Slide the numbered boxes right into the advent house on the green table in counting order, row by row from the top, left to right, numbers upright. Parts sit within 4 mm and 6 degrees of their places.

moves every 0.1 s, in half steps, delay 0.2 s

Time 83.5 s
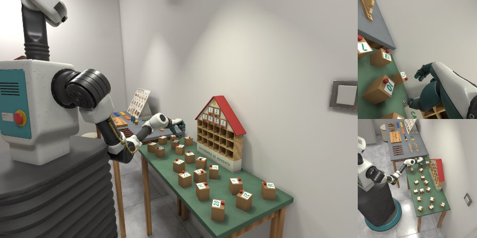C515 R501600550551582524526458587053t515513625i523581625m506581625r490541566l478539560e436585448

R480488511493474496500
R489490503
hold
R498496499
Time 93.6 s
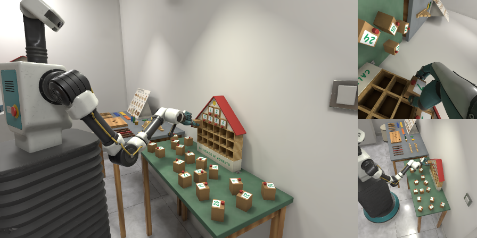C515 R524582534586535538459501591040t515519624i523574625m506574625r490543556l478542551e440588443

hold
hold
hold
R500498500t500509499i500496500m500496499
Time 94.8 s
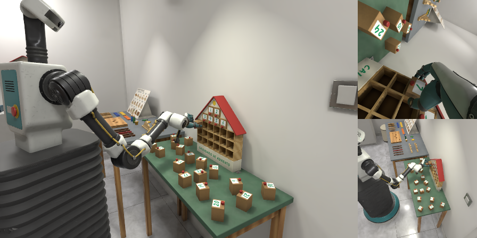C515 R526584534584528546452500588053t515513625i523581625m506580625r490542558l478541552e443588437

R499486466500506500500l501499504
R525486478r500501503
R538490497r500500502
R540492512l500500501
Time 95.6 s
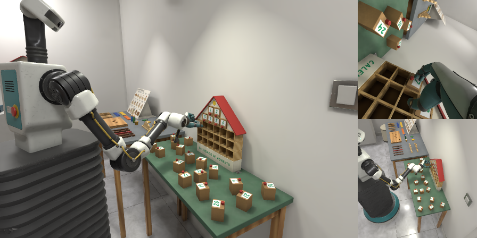C515 R528581529586528542456500590053t515513625i523581626m506581625r490541565l479539559e444589434

Rm500501501
hold
Rm500502501
hold
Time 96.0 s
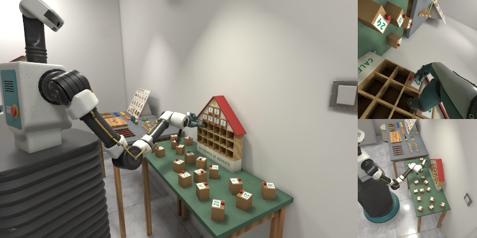C515 R530581530586528542456500590052t515513625i523581626m506579624r490540566l479539559e446588435

R498496499
R489496495m500503502
R476498491
R462498487
R457502483498510506500m500499500
R462508480493526517500m500498499
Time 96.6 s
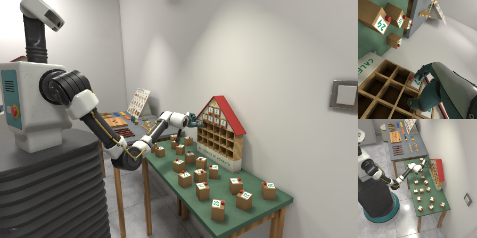C515 R528581529586528542456500590054t515513625i523581626m506582626r490540566l479539559e445588434

R473518479490540528500
R485522481490550535500
R495524482492556535500
R501524482495558532500
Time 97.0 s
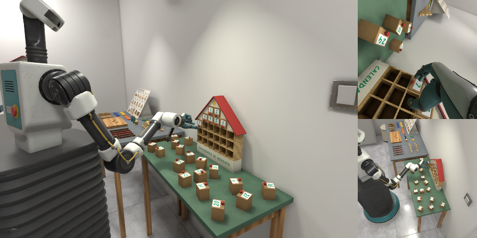C515 R521585524588541525473500596053t515513625i523581626m506580625r490540566l479539559e434591440

R504526480500560527500
R506528479508562521500
R508528481515562513500
R506528485521560506500
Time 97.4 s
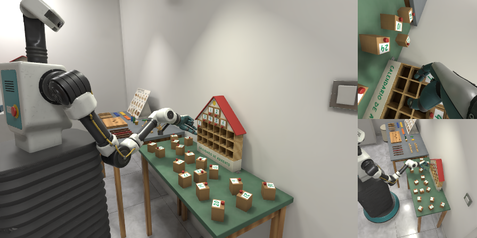C515 R522590520582557495506500600053t515513625i523581626m506580625r490540566l479539559e430590447

R506526487527560502500
R505528489530560498500
R505524491531558495500
R505520491531556493500
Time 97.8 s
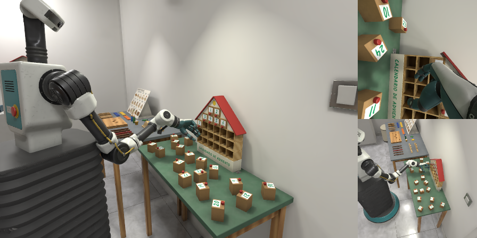C515 R523597516570565471546490588053t515513625i523581626m506580625r490540566l479539559e428588452

R506512487530558496500
R508506479528558504500
R510498472526558510500
R513494464525558514500
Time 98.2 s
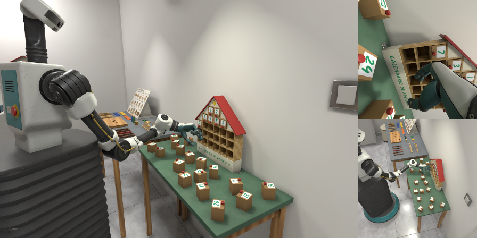C515 R524602513559570459575473561053t515513625i523581626m506580625r490540566l479539559e429586456

R515492456525560516500
R516492453524560518500
R515494448525558520500
R514494446525556520500
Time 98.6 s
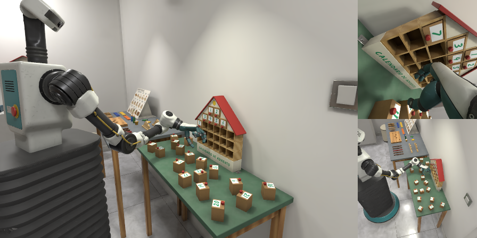C515 R526603507535582454593472522053t515513625i523581626m506580625r490540566l479539559e436580462

R513498441525556520500
R510502436525556520500
R508512438524552518500
R504522445519542514500
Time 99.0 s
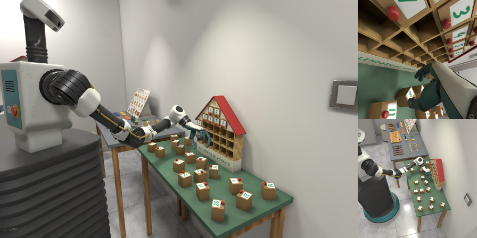C515 R528603495503593463596487476053t515513625i523581626m506580625r490540566l479539559e448573462

R501522463514530510500
R497512480
hold
hold
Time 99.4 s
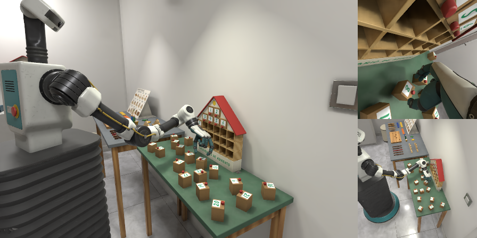C515 R529607486487596475588499452053t515513625i523581626m506580625r490540566l479539559e452572458

hold
hold
R494516498
R492536498
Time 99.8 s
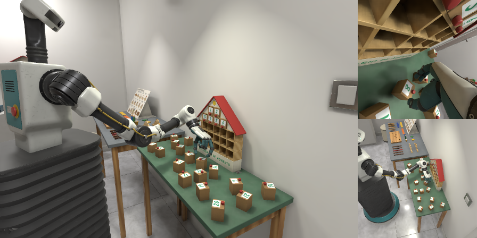C515 R529608486486596476587500450053t515513625i523581626m506580625r490540566l479539559e453573458

R490550497
R494544498t500505500i500495500m500495500
R496530499
R498516499i500495500m500495500
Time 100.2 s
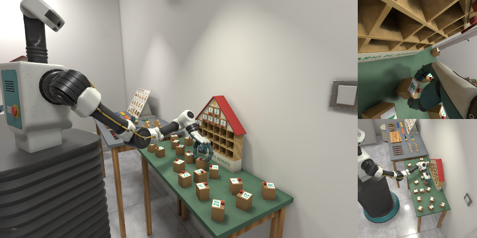C515 R528615485486596476587500450053t515513625i523581626m506580625r490540566l479539559e452574457

R498506499t500505500i500495500m500495500
Rt500500499i500494500m500499500
Rt501504499i500498499m500498499
R498494501t501511498i500496499m500496498r500501498l500501498
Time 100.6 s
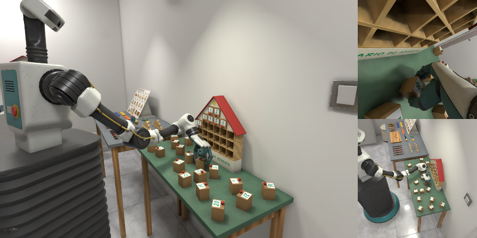C515 R528619485486596476587500450043t515517625i523575626m506575626r490540566l479539559e451574457

R498484501t502518497i499494498m500493498r500500497l501500497
R498468501503500497500t502518497i499492499r500500497l501501497
R495440511512504487500t501517497i499491498m499492498r500500497l501501497
R491418522522508475500m499491498r500500497
R490408535531514465500r500500497l500500498
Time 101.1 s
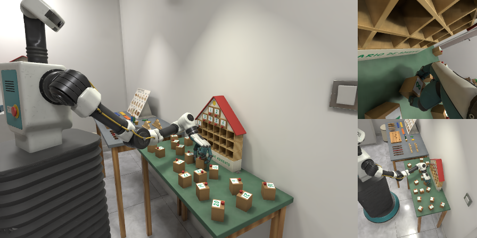C515 R528617486487596477587500450041t515519624i523574625m507574625r490540563l479539557e451574457

R489414536537516461500m500492498r500500497l500500498
R489430538541516460500
R488444540541516460500t501517497i500492499r500501497l500501498
R486458540541516460500
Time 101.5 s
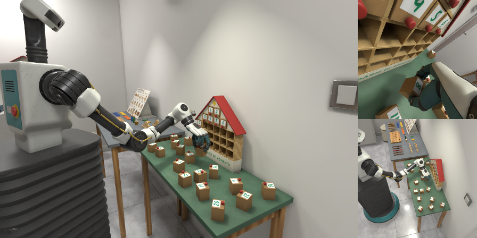C515 R527601492506600495582492443040t515518624i523574625m506574625r490540560l479540554e447578456

R484468541541516460500
R482476540543516461500r499501499l500501499
R482478540543516461500
R482480540545516461500
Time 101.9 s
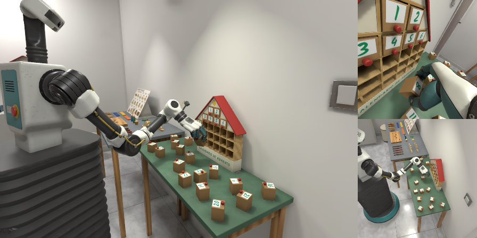C515 R526592502536590523571489431040t515518624i524574625m506574625r490541557l479541552e437583456

R483480543545514461500r500501499l500500499
R487476544545510461500
R491476543542508462500
R500476535539504468500
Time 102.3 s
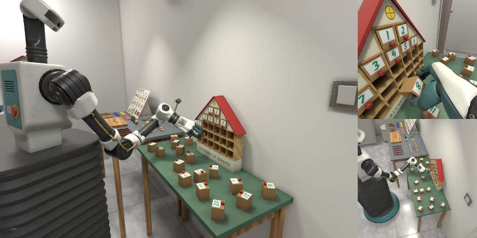C515 R524588511560568542561494421040t515518624i524574625m506574625r490542556l478542551e428586456

R507478527531502474500
R506486516520500483500
hold
hold
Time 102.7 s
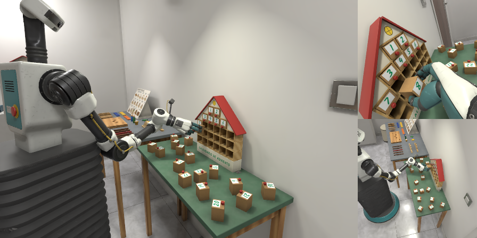C515 R525583518572545552559500419040t515518624i524574625m506574625r490542556l478542551e427587456

hold
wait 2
R504492499
R511490499499502498500
R515488498
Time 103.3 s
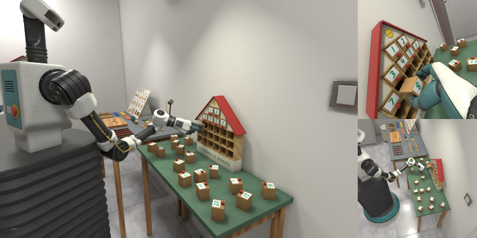C515 R525583519574541554559501419040t515518624i524574625m506574625r490542556l478542551e427587456

R516490501
R514488502
R513490504502504499500
R512500510505510491500
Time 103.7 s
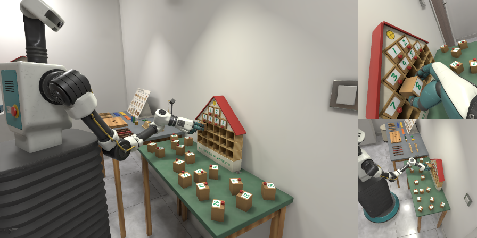C515 R528582519575540553558500418040t515518624i524574625m506574625r490542556l478542551e429586456

R513506519508518486500
R514508523510518482500
R515506521509516484500
R507502512505510489500
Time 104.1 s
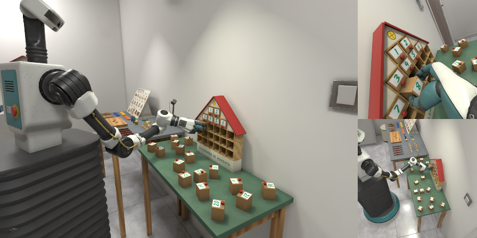C515 R531582521579535549553500415040t514518624i524573625m506574625r490542556l478542551e432583459

hold
R499496502
hold
Rt503517497i499492499
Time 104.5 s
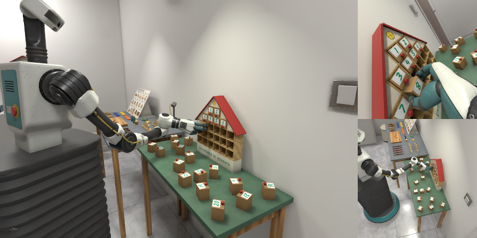C515 R534583523586527544546500411040t514518624i524573625m506574625r490542556l478542551e435580463

R500496500t501509499i499496499m500496499
R500498500t499500500i501500500m500499500
R501498498500500500500t500498500i500502500m500502500
R501500498t500496500i500504500m500504500
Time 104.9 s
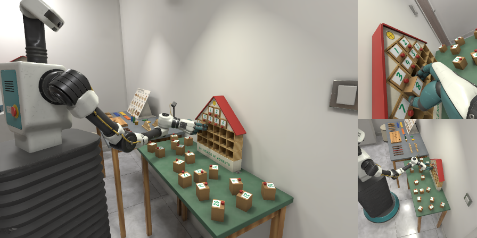C515 R534582523586527544546500411041t515518624i523574625m506574625r490542556l478542551e435580463

R493500496t500496500i500507500m500506500r500499502l500499501
R478500489500502500500t501496500m500505500r500497503l501497503
R463498483500506500500t501498500r500498506l500499504
R452496478500510500500i500501500r500499504l501499503
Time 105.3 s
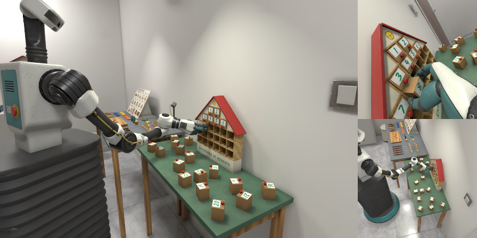C515 R533583523586527544546500411050t514514624i524579625m506579625r490542557l478541551e435580462

R462492472500514500500t500501500r500500503l501500506
R486490463500514500500r500500502
R513488469500510500500r500500502
R534492485498506499500r500500502
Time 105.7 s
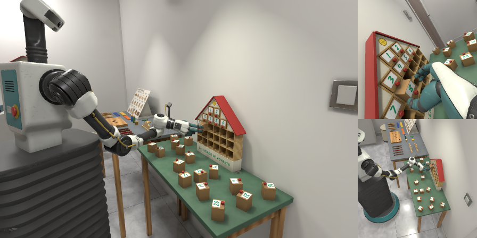C515 R526583518589527538539500408053t515513624i524581625m506581625r490540562l479539557e429583461

R541494504r500500502
R538494513r500500502
R529496515
R519494512
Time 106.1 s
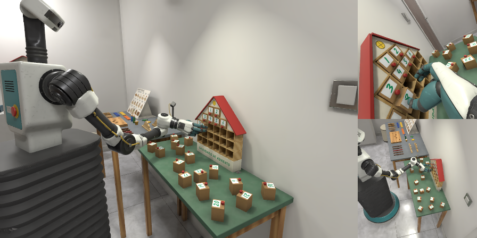C515 R533582516590527534536499407053t515513624i524581625m506581625r490540565l479540559e433581461

R510496507
hold
hold
Rt502498500
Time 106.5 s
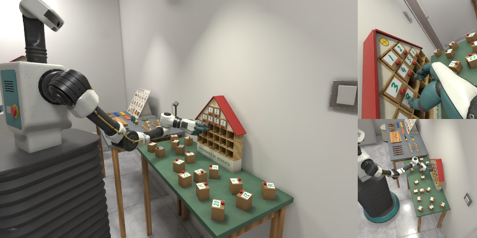C515 R536582517590527535536499407051t513514624i524581625m506581625r490540566l479540559e437578463

hold
R502498501t503497501
R495498496
R485498494t503497501
R472496490
R462496480499502502500t501500500
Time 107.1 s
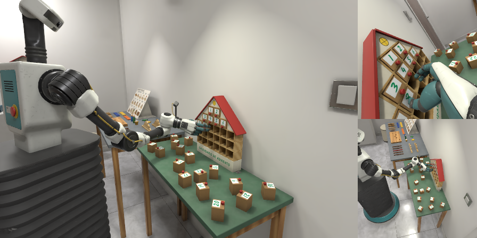C515 R536582517590527535537499407052t514513624i524581625m506581625r490540566l479540559e437579463

R472504452499506510500t499501500
R497514420496512520500
R522522396494516527500
R537524390492516533500
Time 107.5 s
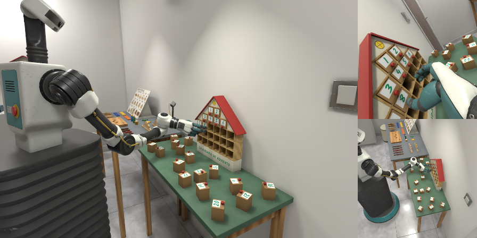C515 R531582513589530534535500406054t516512625i524581625m506581625r490540566l479540559e433583460

R543524390492516535500
R546522388492516535500
R546522388492516535500
R544520388492514533500
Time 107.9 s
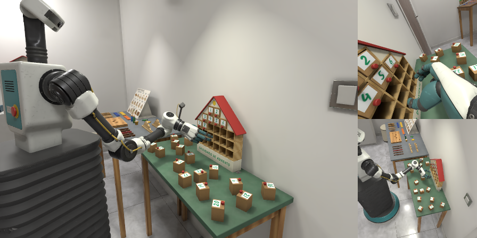C515 R538589489583552522524502403053t515513625i524581625m506581625r490540566l479540559e441586447

R544520388494514536500
R544522386494514536500
R542522387494512536500
R540524385494512536500
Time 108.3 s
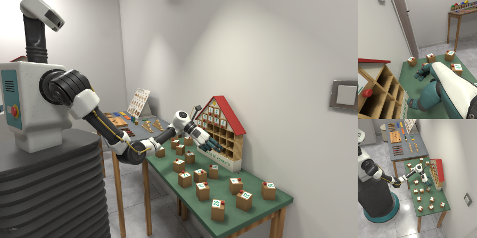C515 R546594470572568513516502401053t515513625i524581625m506581625r490540566l479540559e450584438

R538526384494510536500
R535530387494510534500
R526534405496508528500
R517532430500506523500
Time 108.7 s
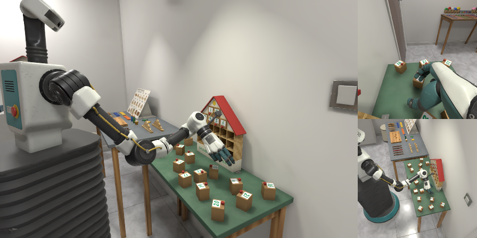C515 R554600447555584505508501400053t515513625i524581625m506581625r490540566l479540559e462579426

R507520462
R501506484
hold
hold
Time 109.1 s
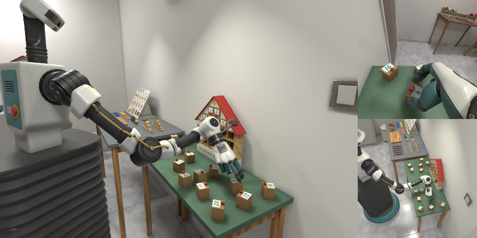C515 R558607433541591502504501400053t515513625i524581625m506581625r490540566l479540559e467574418

hold
hold
R498496501
hold
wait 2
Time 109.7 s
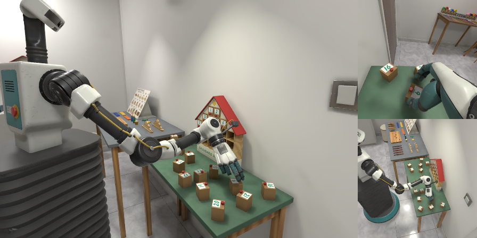C515 R558608432541591502504500400053t515513625i524581625m506581625r490540566l479540559e467574418

R494516500
R492536500500502500500
R492550498
R496544499t500505499i500495500m500495500
R496530499
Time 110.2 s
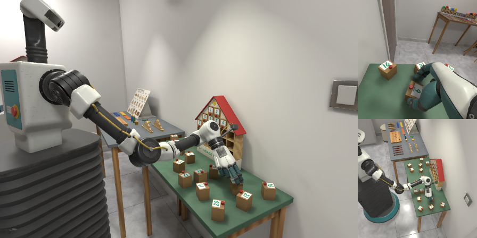C515 R557612432541591501503500400053t515513625i524581625m506581625r490540566l479540559e466575418

R496516499t500505500i500495500m500495500
R496506499t500504500i500496500m500495500
Rt499499500i500496500m500495500
Rt500502500i500499500m500499500
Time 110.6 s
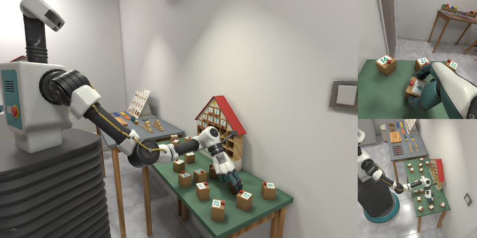C515 R557618432541591501503500400044t516517624i524576625m506576625r490540566l479540559e465577420

R498494501t500509499i499497500m500497499r500500499l500500499
R498484501t501517497i499495499m500495498r500500497l500500497
R499468502498496499500t501518497i499493499m499493498
R501442511494480500500t501518497i499491499m499491498r500500497
R503422524489460501500r500500497l501501498
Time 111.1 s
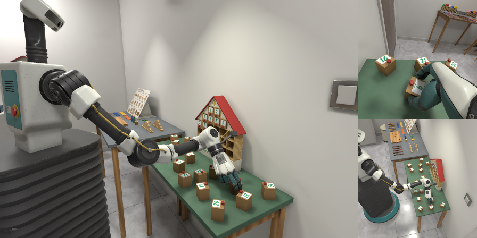C515 R557618432541591501503500400042t515518624i523575625m507575625r490540564l479540558e464577420

R504416535485446502500i499490498l501501498
R501420538483440501500r500500497l501501498
R499432539484438499500i500491498r500501497l500500498
R497440539482436499500
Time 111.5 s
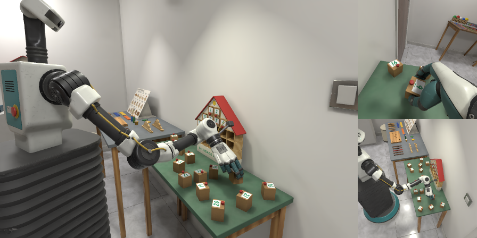C515 R558606436539592505525494403040t516519624i523574626m506574625r490540561l479540555e465576416

R494454540482436497500r500501498l500500498
R493462538482438497500
R489472538481438494500
R487474538481438494500r499501499l500501499
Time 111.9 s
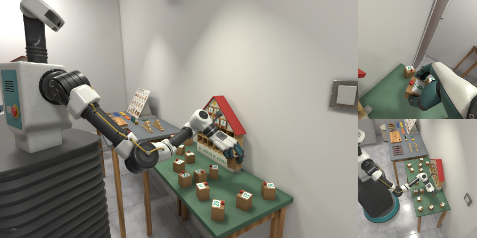C515 R557594445536593510566482427040t515519624i524574625m506574625r490541558l479541553e464576407

R482478539481440492500
R482478539479438492500
R478484537480440490500r500501499
R477484537479440487500
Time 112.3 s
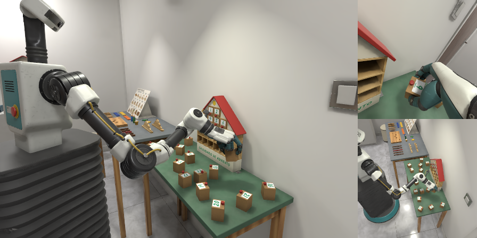C515 R555590453535593512588471462040t515519624i524574625m506574625r490542557l478542552e463575398

R472486538479440487500
R470486537479440487500
R468486538477440485500
R466486538476442482500
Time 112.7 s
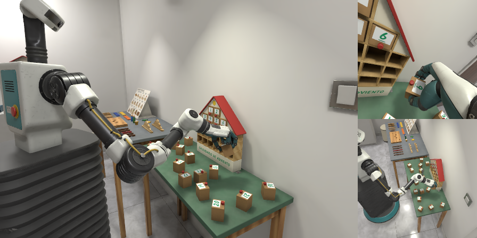C515 R552588459537592513593463499040t515519624i524574625m506574625r490542556l478542551e463572390

R463488539477444481500
R459490540475444480500
R458492542473444477500
R458492542474446476500
